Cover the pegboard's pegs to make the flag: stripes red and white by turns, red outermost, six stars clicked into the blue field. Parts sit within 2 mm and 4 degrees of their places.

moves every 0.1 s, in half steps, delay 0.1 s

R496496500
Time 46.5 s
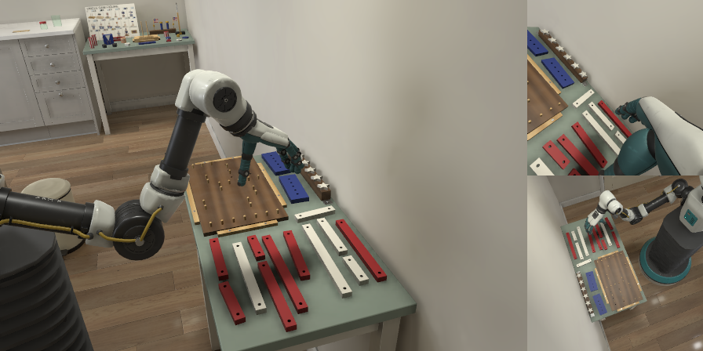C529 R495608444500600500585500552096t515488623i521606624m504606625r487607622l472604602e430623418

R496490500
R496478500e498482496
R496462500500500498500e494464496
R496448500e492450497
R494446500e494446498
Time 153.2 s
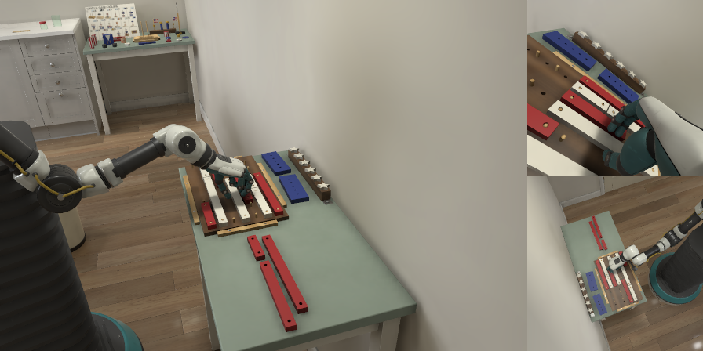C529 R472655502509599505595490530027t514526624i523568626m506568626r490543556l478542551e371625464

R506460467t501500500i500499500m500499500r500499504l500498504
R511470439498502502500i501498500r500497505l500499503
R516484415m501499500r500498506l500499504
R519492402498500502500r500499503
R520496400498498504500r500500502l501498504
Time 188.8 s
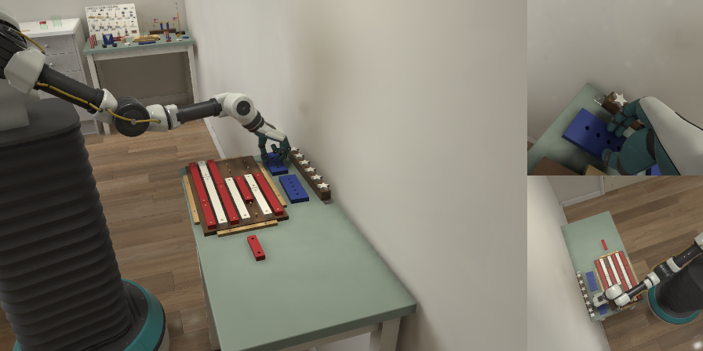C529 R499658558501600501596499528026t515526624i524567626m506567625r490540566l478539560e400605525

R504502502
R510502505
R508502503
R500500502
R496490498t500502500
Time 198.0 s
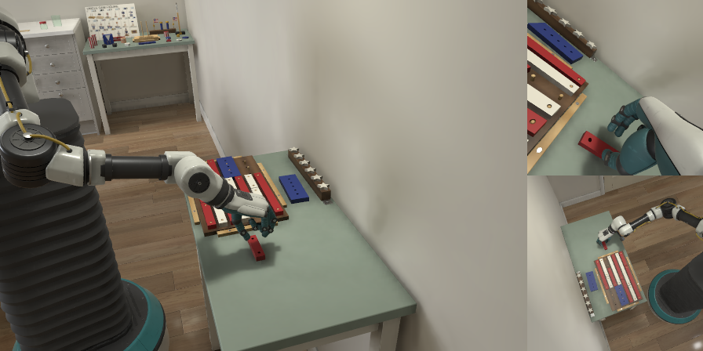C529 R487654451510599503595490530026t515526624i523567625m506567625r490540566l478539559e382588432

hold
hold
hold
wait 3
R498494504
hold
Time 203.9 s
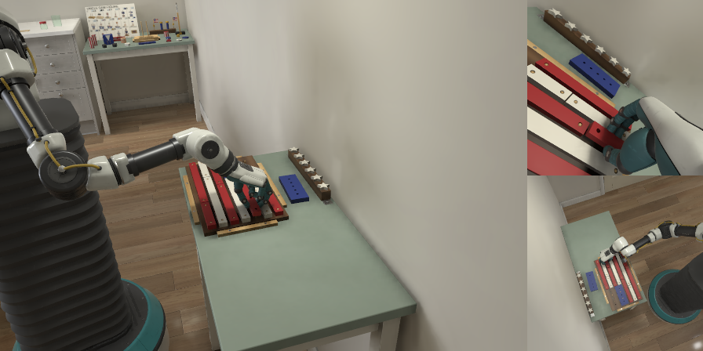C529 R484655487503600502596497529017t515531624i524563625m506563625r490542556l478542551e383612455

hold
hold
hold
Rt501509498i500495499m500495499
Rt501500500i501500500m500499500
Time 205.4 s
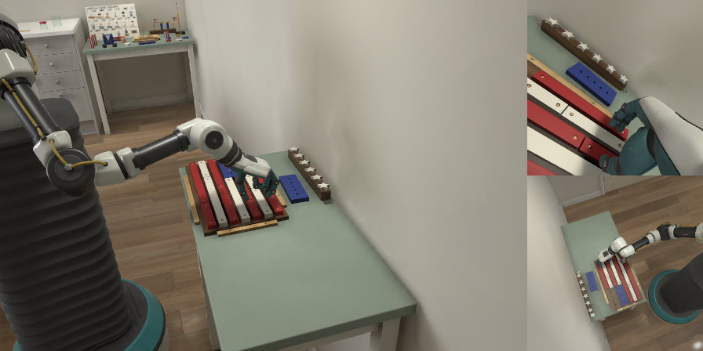C529 R488649491503600502596497528048t515515624i524578625m507579625r490541560l478541553e386612458

R575494585498504500500t500498500r500500502l500500503
R575496587498504500500r500500502l500500502
R568500579498504500500r500500502
R559506566498504498500r500500502
R542516549r500500502l501500501
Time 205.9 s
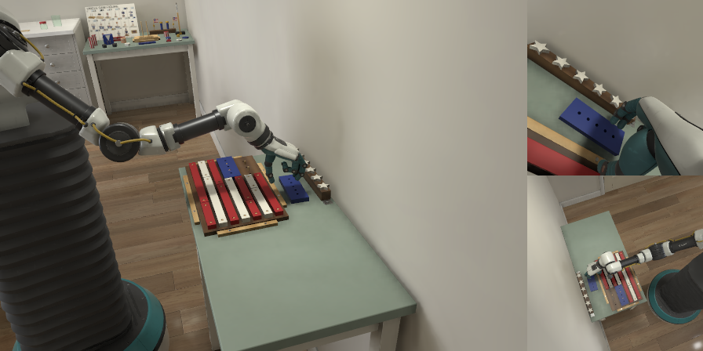C529 R508650512501600501597498525056t515511624i524582625m507583626r490541563l478540558e403609492

R524528530498502498500r500500502
R511526513
Rr500499501l500499501
R498498502
R496496500500502500500
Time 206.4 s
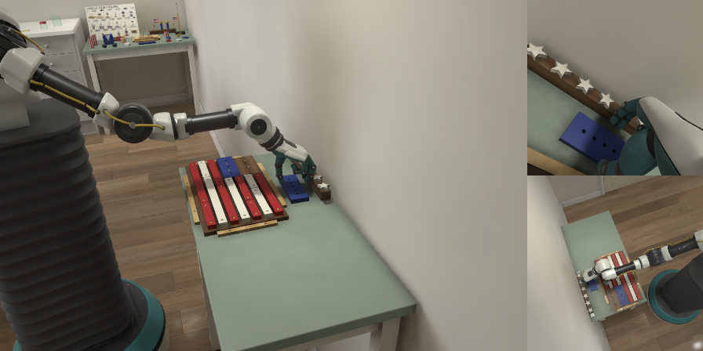C529 R513655518502600500597498524056t515511624i524582625m507583626r490541566l479539559e409601504

hold
hold
R496508500500500498500
R494518500502500498500
R494526498
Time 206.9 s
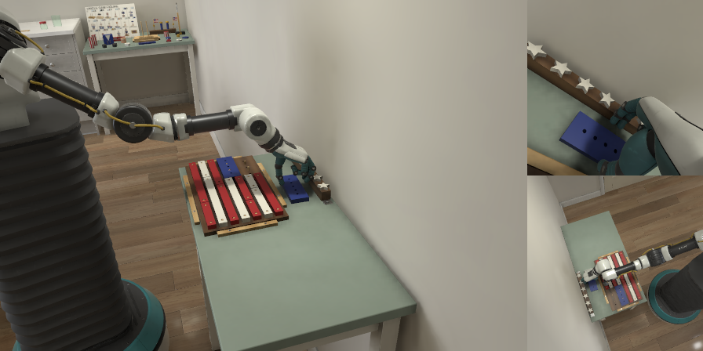C529 R513656518502600500597498523056t515511624i524582625m507583626r490540566l478539559e409601504

R496524498
R496514500
hold
hold
Rt500505500i500495500m500495500
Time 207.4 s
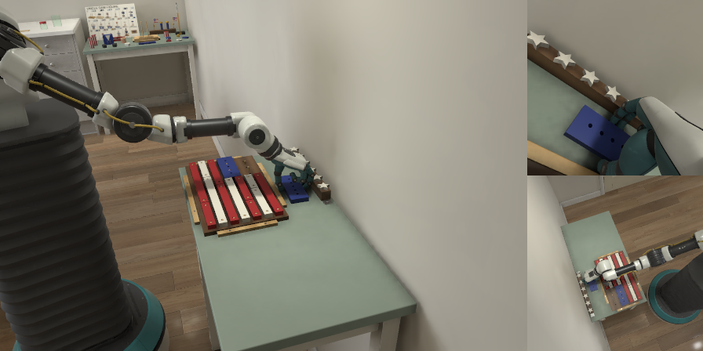C529 R513661518503600501597497523055t515511624i524582625m506580625r490540566l478539559e409601504

R498496502
Rt500505500i500495500m500495500
Rt500499500i500495500m500501500
Rt500505500i500498500m500498499
Rt501513498i499495499m500494498r500500497l501501498
Rt501522497i499493499m500490498
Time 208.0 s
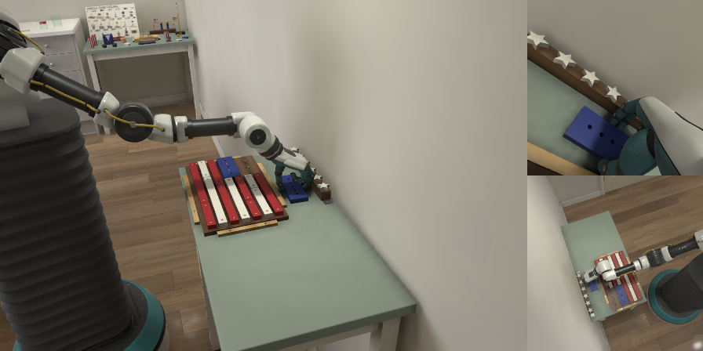C529 R513661518502600501597497523050t515512624i524577625m506577626r490540566l478539559e409601505

Rt502522497i499491499r500500497l501501497
Rt501521496i499490498m499489497r500500497
Ri499489498m499488497r500500497l500500498
Rr500500497l500500498
Rt501521496r500500497l500500498
hold
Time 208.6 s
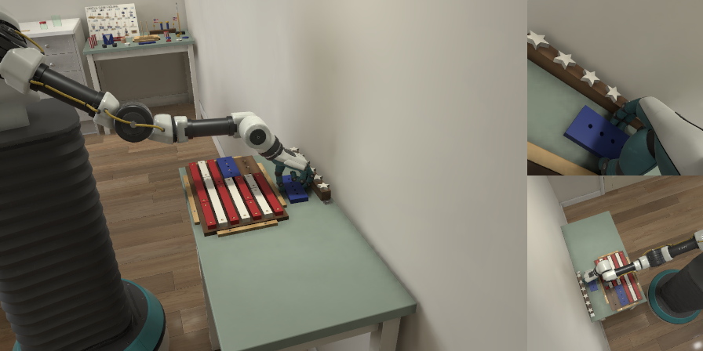C529 R513661518502600501597497523047t515515624i524577625m506576625r490540560l479540555e409601505

Ri499490499m500489498r500501497l500501498
hold
hold
R496494500m500489497r500501499l500501498
hold
hold
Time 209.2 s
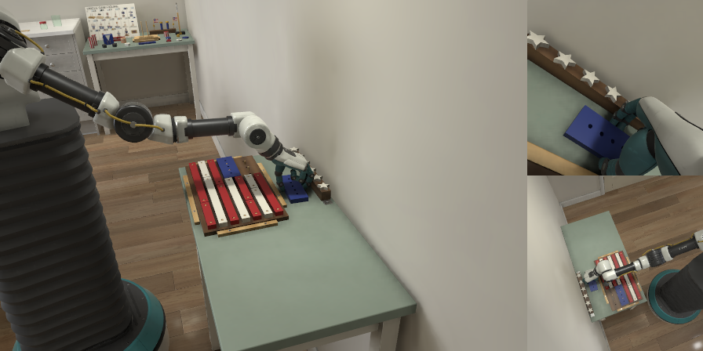C529 R513661518502600501597497523047t515515624i524577625m506576626r490541557l478542552e409601505

R496480500r499501499
R494462500
R485446509
R472442524498498502500
R451452546498496504500
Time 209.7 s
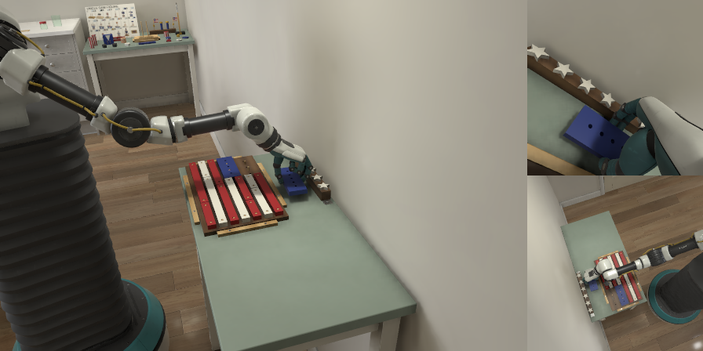C529 R511654519502600501597497523047t515515624i524577625m506576626r490542556l478542551e407604503

R435468563498496504500
R423484572498498504500
R421494574498498504500
R423498572500496504500
R425498570500496504500
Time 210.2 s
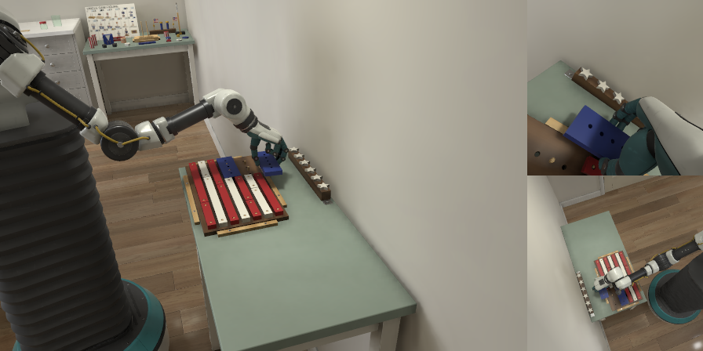C529 R493648536499600499597501526047t515515624i524577625m507576626r490542556l478542551e396615507

R431502565498496504500
R442506555498496504500
R459516537498498504500
R476524522500498504500
R489516511
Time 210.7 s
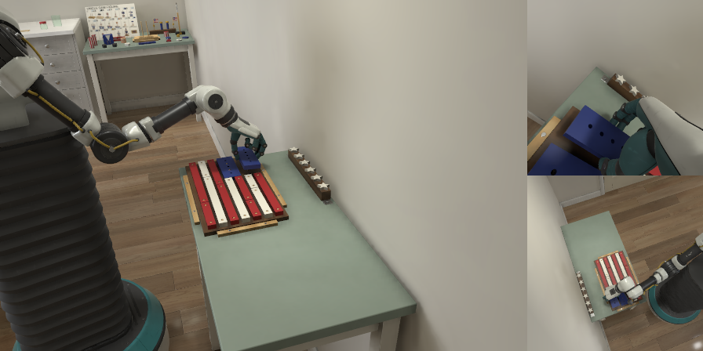C529 R478651550496600498596504528047t515515624i524577625m507576626r490542556l478542551e385621516

hold
hold
hold
R498498502500500498500
R498500502
R498502500500498498500
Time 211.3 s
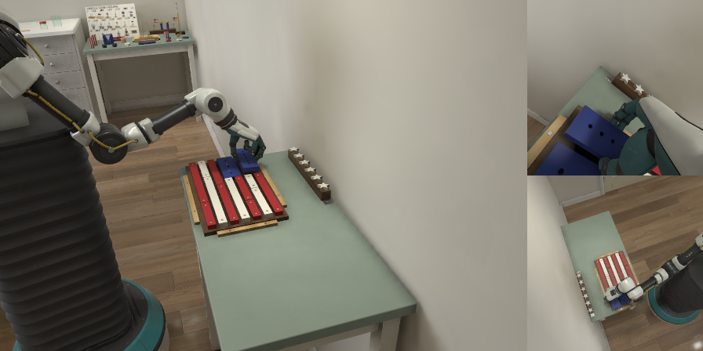C529 R478653551496600499596504529047t515515624i524577625m507576626r490542556l478542551e384621517

R498502500
R498502500
R498502500
R496504500
R496504500
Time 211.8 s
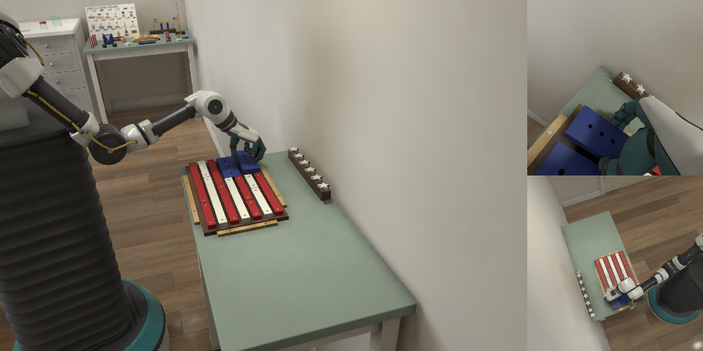C529 R478655551497600499595504530047t515515624i524577625m507576626r490542556l478542551e383622517

hold
hold
R498500502500502500500
Rt501516498i500492499m499492498r500501500
Rt500506500i500498500m500497500r500501500
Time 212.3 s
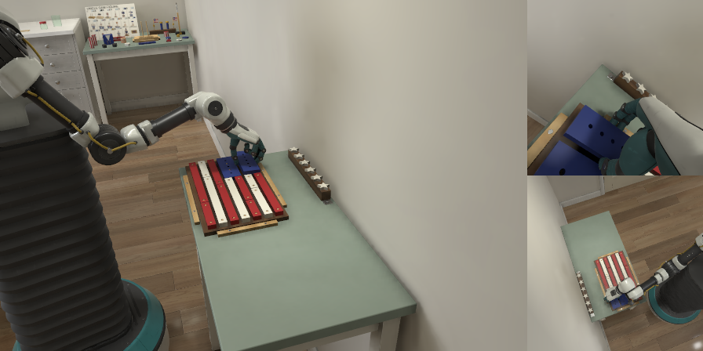C529 R478656551496600499596504529047t515515624i524576625m507576626r490542556l478542551e383622517

Rt500499500i500501500m500501500r500499500
Rt500497500i500503500m500503500r500499500
Rt501496500i500505500m500505500
hold
Rt501496500m500502500
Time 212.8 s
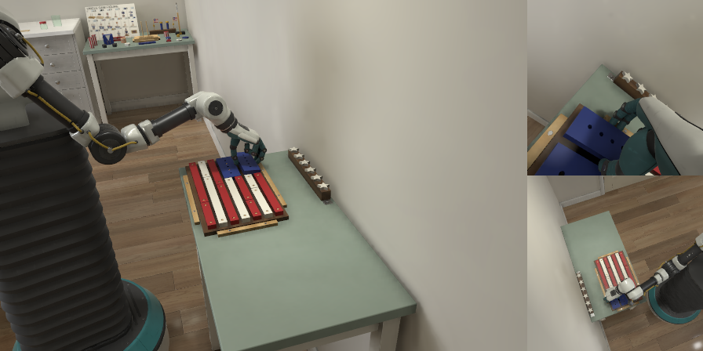C529 R478656551496600499596504529052t514513624i524580626m506580626r490542556l478542551e383622517

hold
Rt500496500
R496494500
R496488500500498498500
R498480502497484492500t500501500m500501500r500500502l500499501
R496474500493472486500t500502500r500500504l500498504
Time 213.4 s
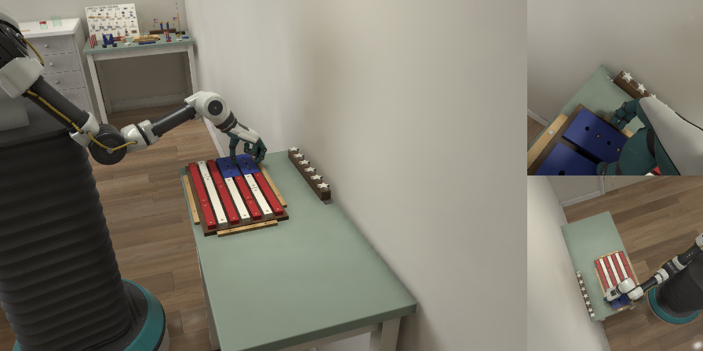C529 R478655551497600499596503529059t515508624i524582626m506582626r490542556l478542551e383622517

R496468498491466485500t500503500r500499503l501497504
R498466494491464485500r500499506l501499505
R499470488493464485500
R501474482493466485500r500499504l500500503
R504478476491466485500r500500502
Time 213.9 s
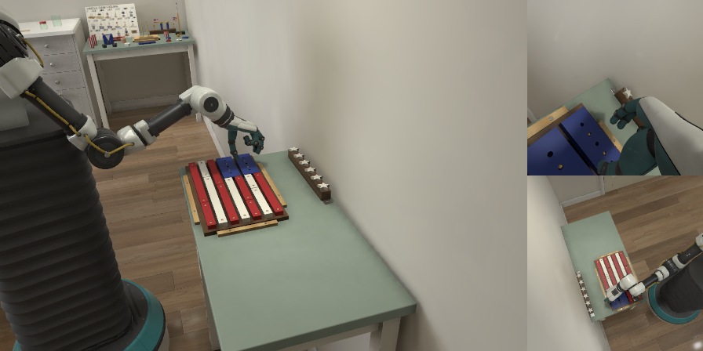C529 R478648549511599493582495557057t515511624i524582626m506583626r490541563l478540557e382623512

R504484472491464485500r500500502l500500502
R504490470493464486500
R506492469493466486500l501500501
R506496469491466485500
R504498470491464485500
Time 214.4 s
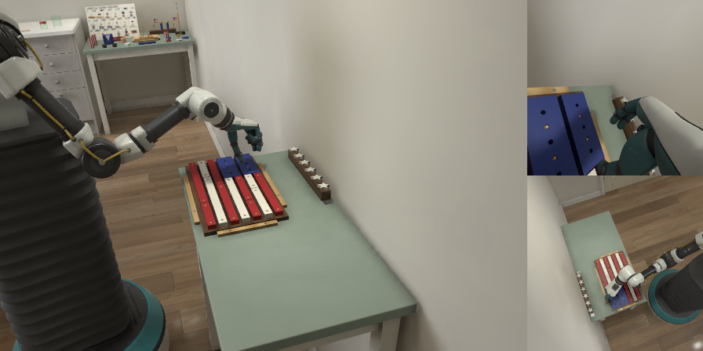C529 R481645542528596492558490581056t515511624i524582626m506583626r490540566l478539559e384624500

R504496468493464485500
R506496467493466485500
R506498467491466485500
R506498467491464487500
R506498467493464486500
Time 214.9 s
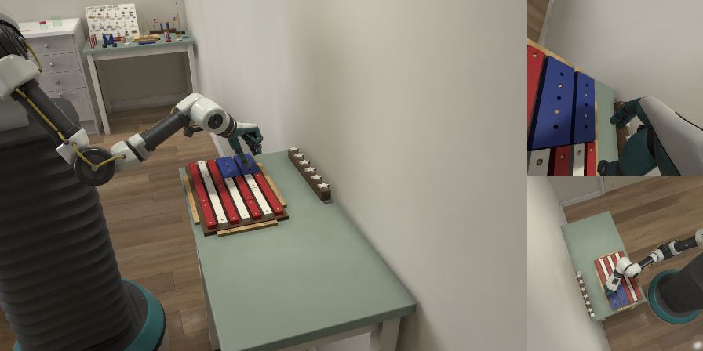C529 R483645533543590496528491596056t515511624i524582626m506583626r490540566l479539559e386622485

R506498469493466485500
R504498472491466485500
R504498474491466485500
R502498480493470488500
R501498486495478490500
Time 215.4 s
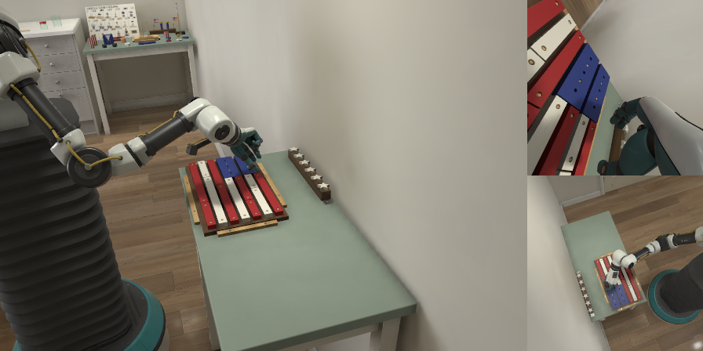C529 R486645525555583505494497600056t515511624i524582626m506583626r490540566l479539559e389617473

R500496494498488494500
R498496498
hold
hold
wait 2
R498498502
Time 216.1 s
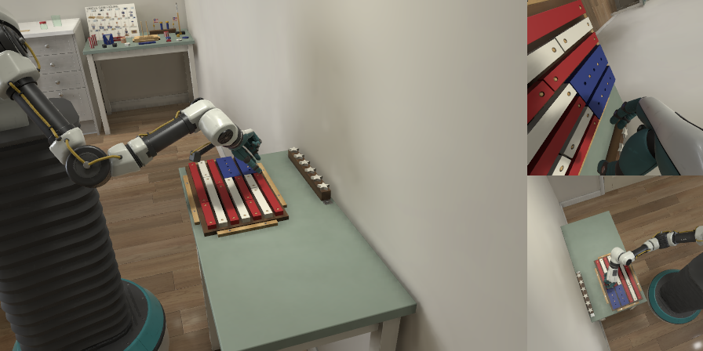C529 R486645523558581510484500599056t515511624i524582626m506583626r490540566l479539559e390615471

hold
hold
hold
B503499502
B511494507
B522488514
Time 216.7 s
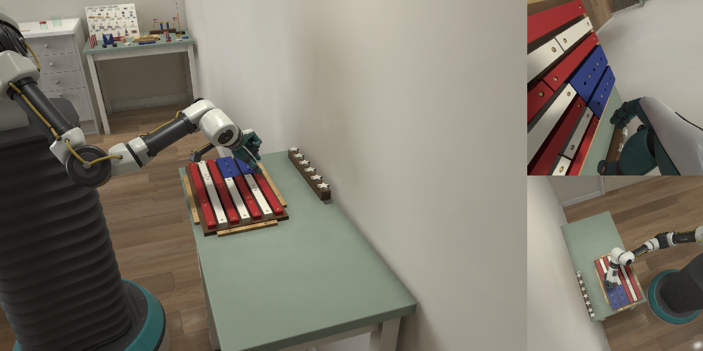C529 R486645524558581510484500599056t515511624i524582626m506583626r490540566l479539559e391615471

R508504501 B531484521
B537481525
B539480526
B536482523
B529485519
